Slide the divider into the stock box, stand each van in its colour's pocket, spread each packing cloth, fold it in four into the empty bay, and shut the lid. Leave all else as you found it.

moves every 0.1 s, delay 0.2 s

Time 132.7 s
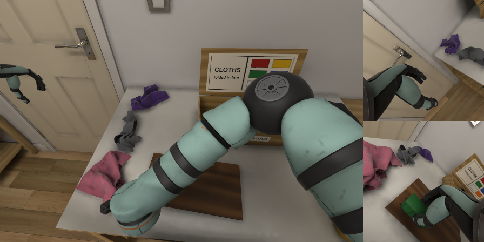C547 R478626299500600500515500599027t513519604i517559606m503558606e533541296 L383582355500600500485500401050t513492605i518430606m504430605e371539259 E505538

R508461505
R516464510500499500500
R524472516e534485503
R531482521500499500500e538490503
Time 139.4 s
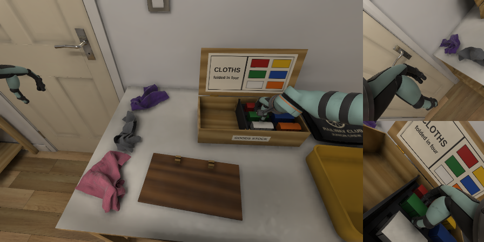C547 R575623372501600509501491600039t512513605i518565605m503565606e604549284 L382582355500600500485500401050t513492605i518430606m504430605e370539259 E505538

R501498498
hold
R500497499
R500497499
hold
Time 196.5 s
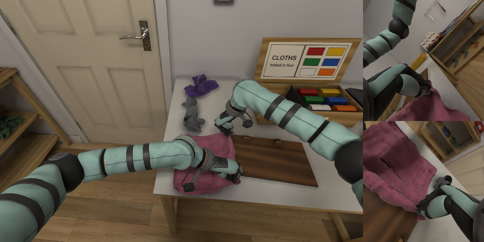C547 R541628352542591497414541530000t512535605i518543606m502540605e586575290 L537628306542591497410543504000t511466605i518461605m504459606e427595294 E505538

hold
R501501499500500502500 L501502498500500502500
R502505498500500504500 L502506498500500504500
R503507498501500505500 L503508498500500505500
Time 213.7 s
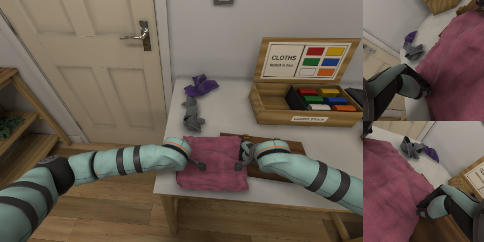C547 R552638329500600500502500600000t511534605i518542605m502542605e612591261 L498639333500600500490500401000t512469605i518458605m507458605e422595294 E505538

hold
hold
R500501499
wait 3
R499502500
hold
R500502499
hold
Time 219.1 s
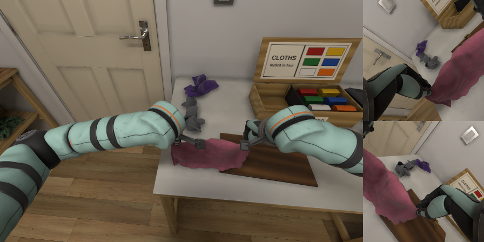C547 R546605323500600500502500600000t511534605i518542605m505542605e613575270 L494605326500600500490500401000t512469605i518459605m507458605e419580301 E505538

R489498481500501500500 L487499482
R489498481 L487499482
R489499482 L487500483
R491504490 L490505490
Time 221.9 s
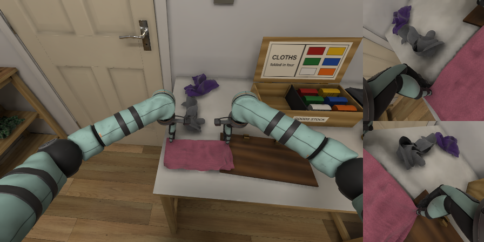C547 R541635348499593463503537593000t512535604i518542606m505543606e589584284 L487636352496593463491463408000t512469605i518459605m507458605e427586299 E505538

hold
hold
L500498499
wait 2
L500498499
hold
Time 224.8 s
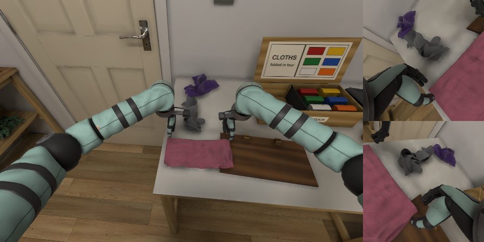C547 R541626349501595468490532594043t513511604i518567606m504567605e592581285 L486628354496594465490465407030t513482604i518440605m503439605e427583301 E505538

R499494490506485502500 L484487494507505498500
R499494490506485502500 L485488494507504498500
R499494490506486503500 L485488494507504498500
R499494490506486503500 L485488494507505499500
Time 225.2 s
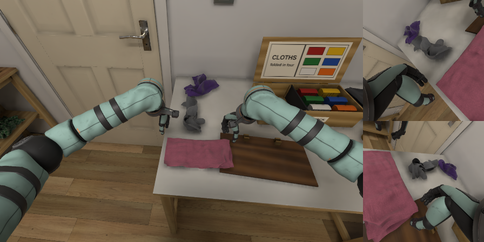C547 R541623345504598479465521591045t513510604i518568605m504568605e599583279 L479621353497597477482477404030t513482604i518440605m503439605e414582297 E505538

R499494490506485503500 L485488494507504499500
R499494490506485503500 L485488494507504498500
R499494490506486503500 L485488494507504498500
R500495491506487503500 L486489495506504499500
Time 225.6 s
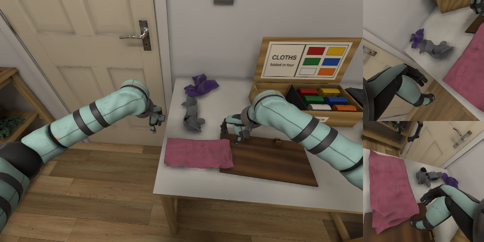C547 R540621341503599490444510582045t513510604i518568605m504568605e604585274 L472616351498599489475489404030t513482604i518440605m503439605e404582292 E505538

R500496492505489502500 L488491495505504499500
R500496494503493501500 L492493496504503499500
R499497496502496501500 L495495498
R500498498501498501500 L498497499501500500500
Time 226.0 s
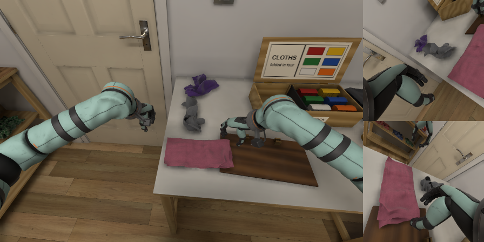C547 R540619338501600499430502571045t513510604i518568605m504568605e607586270 L467612349500600498469498405030t513482604i518440605m503439605e397582288 E505538

hold
hold
hold
R492500499500495500500
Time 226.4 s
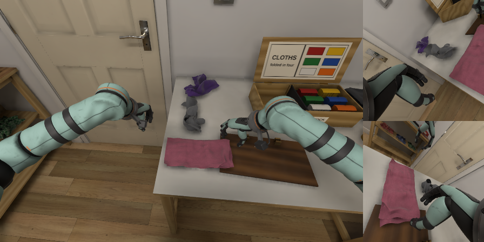C547 R540619338500600500428500569045t513510604i518568605m504568605e607586270 L466612349500600500468500405030t513482604i518440605m503439605e397582288 E505538

R484502499500489500500
R481503499500486500500
R480504499500485500500
R479504499500485500500
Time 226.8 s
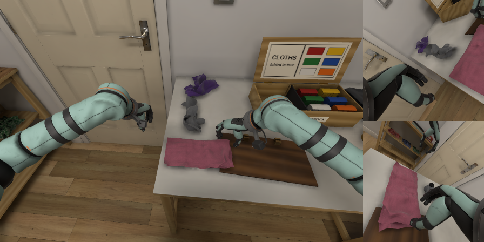C547 R536620338500600500421500561045t513510604i518568605m504568605e605587272 L466612349500600500468500405030t513482604i518440605m503439605e397582288 E505538

R479504499500485500500
R479504498500485500500
R479503498501485501500
R479504499501486501500
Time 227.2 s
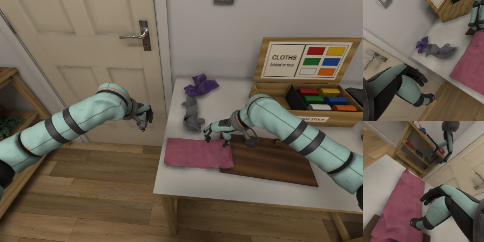C547 R526623338501600499409501541045t513510604i518568605m504568605e598588277 L466612349500600500468499405030t513482604i518440605m503439605e397581288 E505538

R479505499500486500500
R480508499500486500500
R482511499500487500500
R488515499500491500500
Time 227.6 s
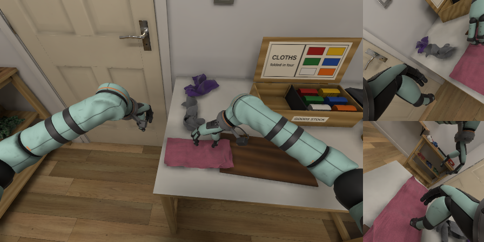C547 R517626338500600500402500519045t513510604i518568605m504568605e590589281 L466612349500600500468500405030t513482604i518440605m503439605e397581288 E505538

R494517498500495500500
R498516498
R500514499
R501511499501500500500
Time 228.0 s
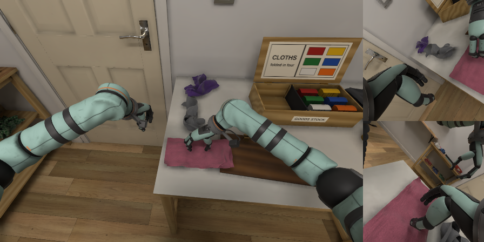C547 R512634337500600499400500507045t513510604i518568605m504568605e582592283 L466612349500600500468500405030t513482604i518440605m503439605e397581288 E505538

R500508499
R500505499
R501502499
hold
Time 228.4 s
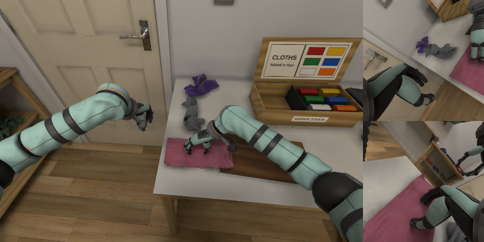C547 R512639337500600500400500507045t513510604i518568605m504568605e581594282 L466612349500600500468500405030t513482604i518440605m503439605e397581288 E505538

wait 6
R501499499t500506500i500495500m500495500
R501500499
Ri500495500
R500501499t500504500i500494500m500495500
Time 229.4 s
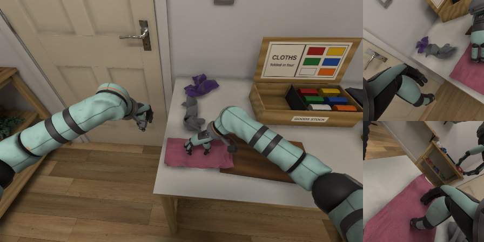C547 R512639337500600500400500507041t513512604i518566606m504566605e581595282 L466612349500600500468500405030t513482604i518440605m503439605e397581288 E505538

Rt500504500i500494500m500495500
Ri500494500
R502502499t500504500i500494500m500495500
Rt500504500i500494500m500495500
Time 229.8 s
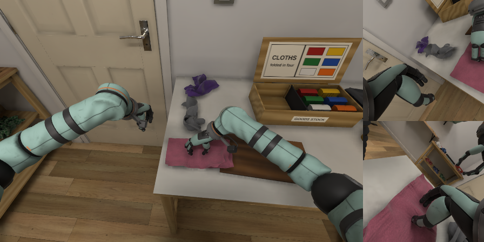C547 R512639338500600500400500507031t513517604i518561606m504560605e581595282 L466612349500600500468500405030t513482604i518440605m503439605e397582288 E505538

R502501499i500493499
Rt500504500i500493499m500495500
Rt500504500i500493499m500495500
Rt500504500i500495500m500495500
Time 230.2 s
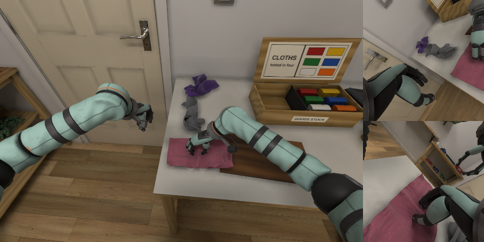C547 R512639338500600500400500507023t513520604i518557606m504555605e581595282 L466612349500600500468500405030t513482604i518440605m503439605e397582288 E505538

Rt499505500i500496500m500495500
Ri500496500m500495500
R500502499t500505500i500495500m500495500
Rt500506500i500495500m500495500
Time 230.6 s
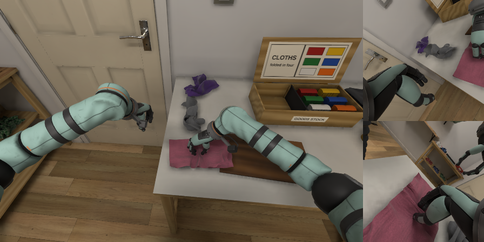C547 R512639338500600500400500507015t513522605i518550605m504550605e581595282 L466612349500600500468500405030t513482604i518440605m503439605e397582288 E505538

Rt500501500i500495500m500495500
R500501499i500495500m500495500
Ri500495499m500495499
R500502499i500494499m500495500
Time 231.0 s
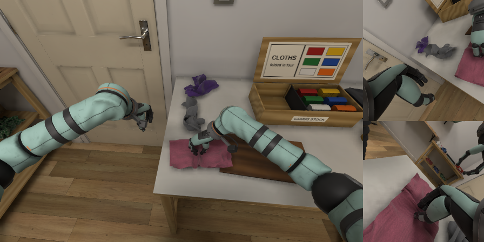C547 R513639338501600500400501507007t513525605i518545606m504544606e581595282 L466612349500600500468500405030t513482604i518440605m503439605e397582288 E505538

Rt500508498i499496498m500498499
Rt501519494i498491496m500496497
Rt503528489i498486493m500493495
Rt504527488i498485492
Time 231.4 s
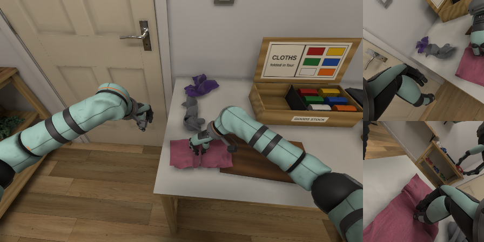C547 R512639338501600500400501507003t513525605i518540605m504540605e581595282 L466612349500600500468500405030t513482604i518440605m503439605e397582288 E505538

Rt504526489
Rt504526489m502493496
R500502498t503527489i498484492m502492496
hold
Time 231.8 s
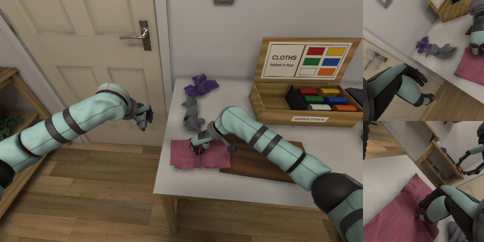C547 R512639338500600500400500507000t512528604i518540604m502540604e581595282 L466612349500600500468500405030t513482604i518440605m503439605e397582288 E505538

hold
Rt503527488m500491495
R500502499i498483491
Rm499490495
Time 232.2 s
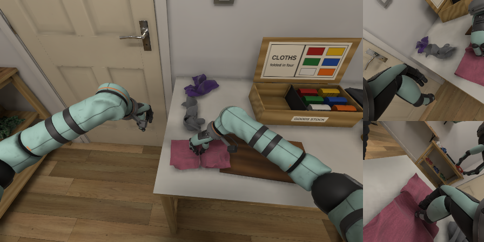C547 R512639338500600500400500507000t512528604i517540605m505540605e581595282 L466612349500600500468500405030t513482604i518440605m503439605e397582288 E505538

Rt504528488
Rm502490495
hold
hold
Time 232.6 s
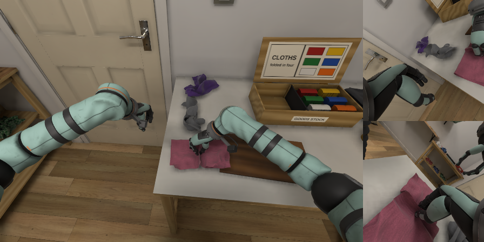C547 R512639338500600500400500507000t512528604i518540605m505540605e581595282 L466612349500600500468500405030t513482604i518440605m503439605e397582288 E505538

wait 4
R500498499
hold
R501496499
R501491498i497482490
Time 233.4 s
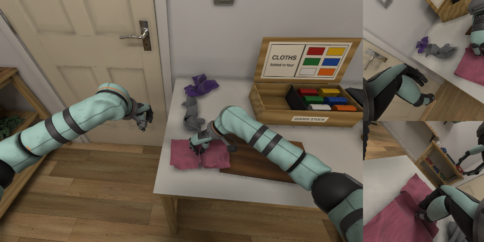C547 R512639338500600500400500507000t512528605i518540605m504540606e581594282 L466612349500600500468499405030t513482604i518440605m503439605e397582288 E505538

R501487498t504528487
R501485498
R500484499t504529487m500489493
R500483500 L500499499
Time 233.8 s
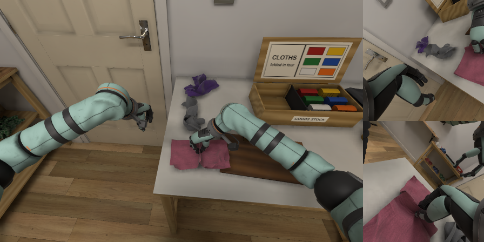C547 R512634337500600500400500507000t512529605i518540605m504540606e582593283 L466612349500600500468500405030t513482604i518440605m503439605e397581288 E505538

R500483499
R501484499
R501484499
R500487499
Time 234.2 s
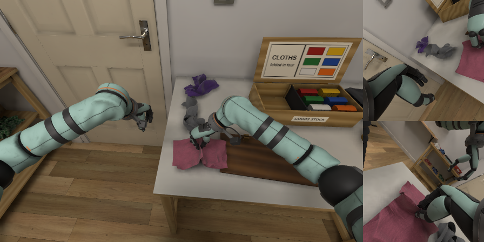C547 R512628337500600500400500507000t512529605i518539605m504540606e583590284 L466612349500600500468500405030t513482604i518440605m503439605e397581288 E505538

R500491499
R500494498
hold
hold
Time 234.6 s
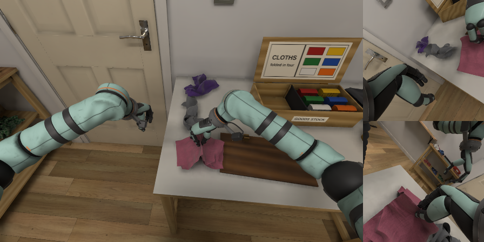C547 R512624337500600500400500507000t512529605i518539605m504540606e585587285 L466612349500600500468500405030t513482604i518440605m503439605e397582288 E505538

hold
R501487499500502500500
R502475499500504500500
R503470499500504500500
R503468499500505500500
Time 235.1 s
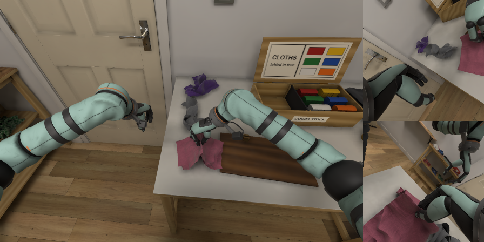C547 R513620337500600500400500509000t512529605i518539605m504540606e586585286 L466612349500600500468499405030t513482604i518440605m503439605e397581287 E505538

R506468499500508500500
R510470498500512501500
R513475498500514501500
R515480499500515500500
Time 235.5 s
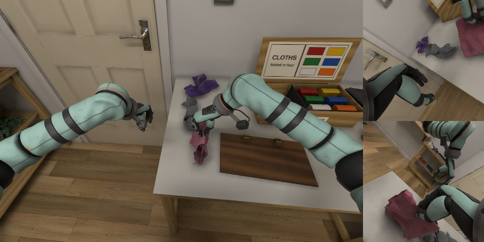C547 R514608337500600500402500517000t512529605i518539605m504540606e589579287 L466612349500600500468500405030t513482604i518440605m503439605e397582287 E505538

R516485499500516500500
R516489499500517500500
R516491499500517500500
R517492499499516500500
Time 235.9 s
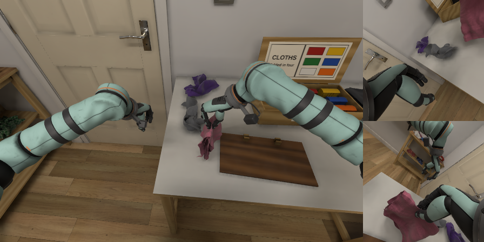C547 R520599337500600500408500540000t512529605i518539605m504540606e597574285 L466612349500600500468500405030t513482604i518440605m503439605e397582288 E505538

R517493499499516500500
R516493499500516500500
R516492499500516499500m501489494e509496494
R517492499500516499500
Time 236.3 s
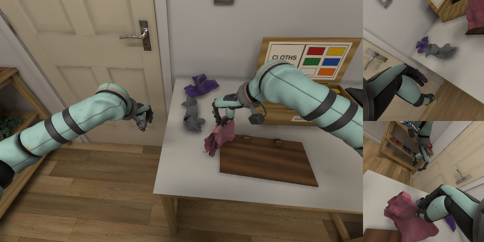C547 R529596337499600500424500565000t512529605i518540605m504540606e605570280 L466612349500600500468500405030t513482604i518440605m503439605e397582288 E505538

R517493499500516500500
R516493499500516500500
R514493499500515500500t504530487
R513493499500514500500
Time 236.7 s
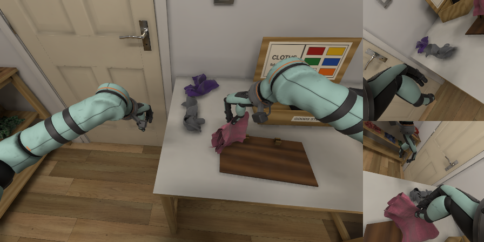C547 R535593337500600500440500580000t512529605i518539605m503539606e608568278 L466612349500600500468500405030t513482604i518440605m503439605e397582288 E505538

R511494499500511499500
R509495499500508499500i496481490
R506496499500506500500
R503497499500504500500t504530486
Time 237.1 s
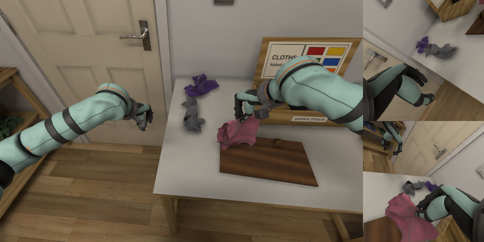C547 R542591338500600500459500591000t512529605i518540605m503540606e612563276 L466612349500600500468500405030t513482604i518440605m503439605e396582288 E505538

hold
R500499499
hold
hold
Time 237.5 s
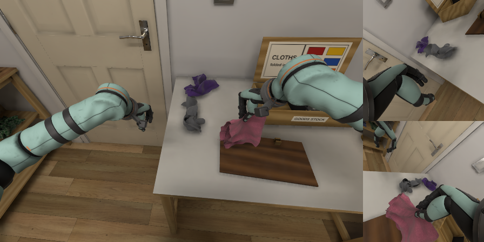C547 R543590338500600500464500593000t512529605i518539605m503539606e612563276 L466612349500600500468499405030t513482604i518440605m503439605e396582288 E505538

hold
hold
hold
hold
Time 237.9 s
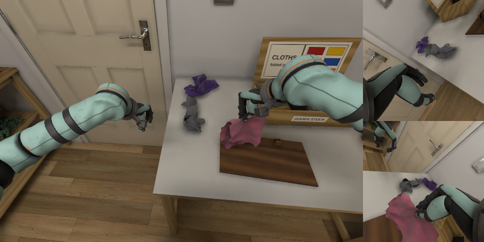C547 R543590338500600500463500593000t512529605i518539605m503539606e612563276 L466612349500600500468499405030t513482604i518440605m503439605e397582288 E505538

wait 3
B501500500
B509498500
B523495500
R502501503 B537492500
B545490500
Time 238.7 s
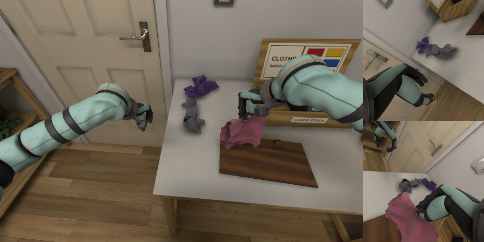C547 R543590339500600500463500593000t512529605i518539605m503539606e612563277 L466611350500600500468500405030t513482604i518440605m503439605e397582289 E505538

B547489500
B543490500
B534492500
B520495500
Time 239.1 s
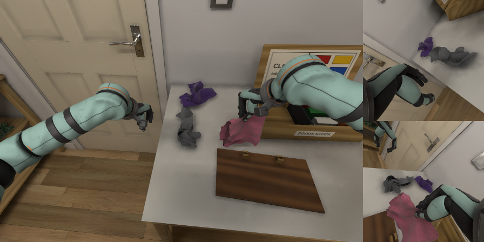C547 R543591338500600499463501593000t512529605i518539605m503539606e611563272 L466612349500600499468499405030t513482604i518440605m503439605e396581284 E505538

hold
hold
hold
hold
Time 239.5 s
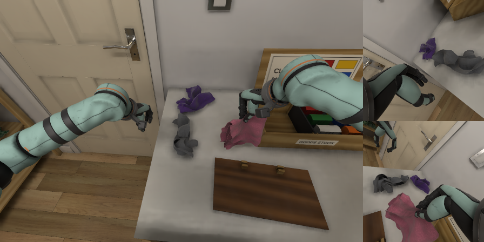C547 R543590336500600500463500593000t512529605i518539605m503539606e612562274 L466611348500600500468499405030t513482604i518440605m503439605e396581286 E505538

hold
hold
hold
hold
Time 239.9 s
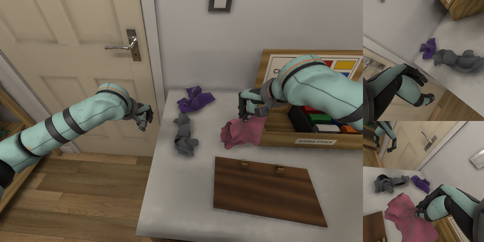C547 R543591338500600499463500593000t512529605i518540605m503539606e612563275 L466612349500600499468499405030t513482604i518440605m503439605e397581287 E505538

hold
hold
hold
hold
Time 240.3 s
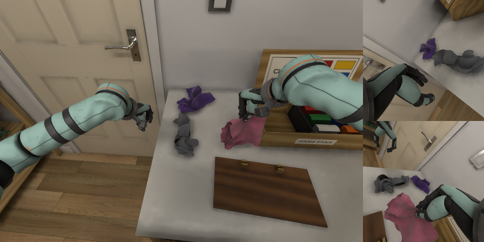C547 R543590338500600500463500593000t512529605i518540605m503539606e612563276 L466612349500600500468500405030t513482604i518440605m503439605e397582288 E505538

hold
R505498498500501500500
R511499497500503500500
R518500496500505500500
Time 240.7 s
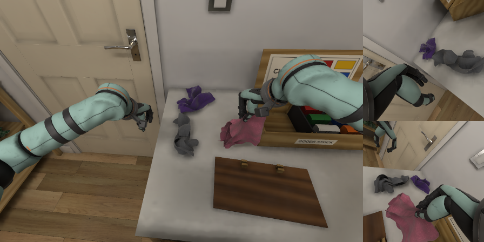C547 R543590338500600500464500593000t512529605i518540605m503539606e612563275 L466612349500600500468499405030t513482604i518440605m503439605e397581287 E505538

R525500496500506500500
R528500496500507500500
R529500496500507500500
R529501496500508499500
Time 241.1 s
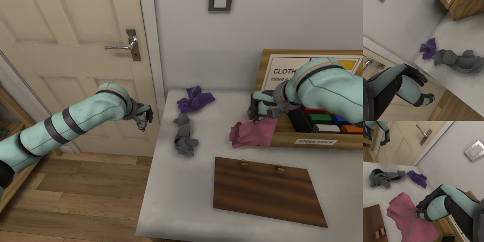C547 R554591336500600500473500596000t512529605i518540605m503539606e618561269 L466612349500600500468500405030t513482604i518440605m503439605e396582288 E505538

R529500496500508499500
R529500495500507500500
R529501495500507500500
R529503496500508500500
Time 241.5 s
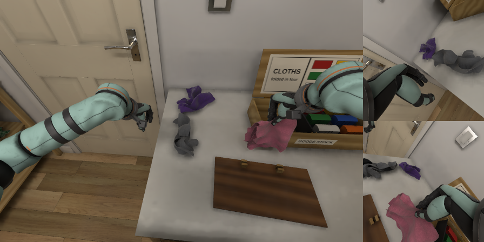C547 R567592335500600500484500599000t512529605i518540605m503539606e624559260 L466612349500600500468500405030t513482604i518440605m503439605e396582288 E505538

R529506497500507499500
R527508498500506499500
R526511498501506500500
R525514498501506500500
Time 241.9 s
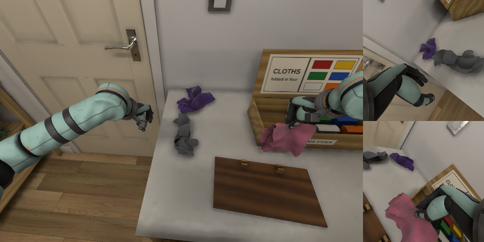C547 R580595334500600500494500600000t512529605i518540605m503539606e628557253 L466612349500600500468500405030t513482604i518440605m503439605e396582288 E505538

R523515499500505499500
R520514500500504499500
R517513500500504500500
R512508499500503500500
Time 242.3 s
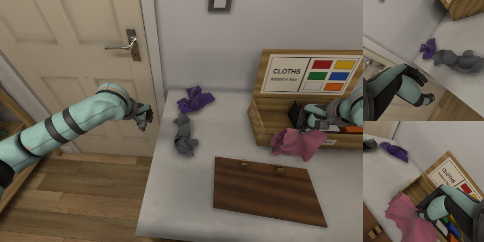C547 R591602334500600500502500600000t512529605i518540605m503539606e630558247 L466612349500600500468500405030t513482604i518440605m503439605e396582288 E505538

R507504499
hold
R500499499
hold
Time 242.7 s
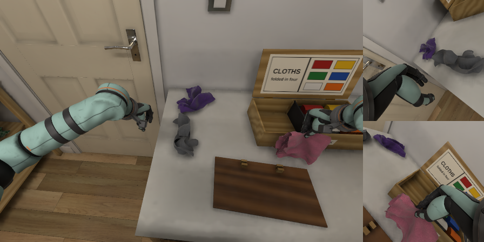C547 R594605334500600500505500600000t512529605i518539605m503539606e630558246 L466612349500600500468499405030t513482604i518440605m503439605e396582288 E505538

hold
hold
hold
R499498499
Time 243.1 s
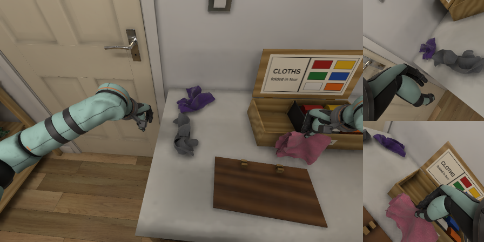C547 R594605334500600500505500600000t512529605i518539605m503539606e630558246 L466612349500600500468499405030t513482604i518440605m503439605e396582288 E505538

R498498499
hold
hold
hold
hold
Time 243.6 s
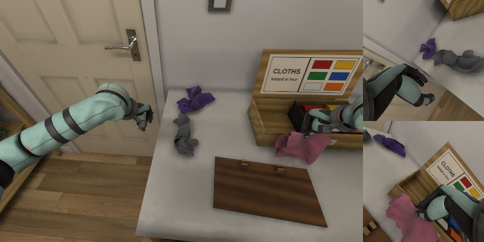C547 R594605334500600500505500600000t512529605i518540605m503539606e630558246 L466612349500600500468499405030t513482604i518440605m503439605e396582288 E505538

R500500502
R500501506
R500503510500501500500
R500504513
R500505515
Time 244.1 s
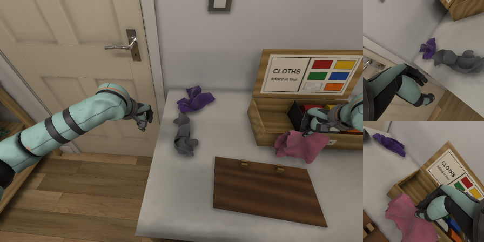C547 R594607337500600500505500600000t512529605i518540605m503539606e629560248 L466612349500600500468500405030t513482604i518440605m503439605e396582288 E505538

R500506515
R501505515
R501505515
R500506516
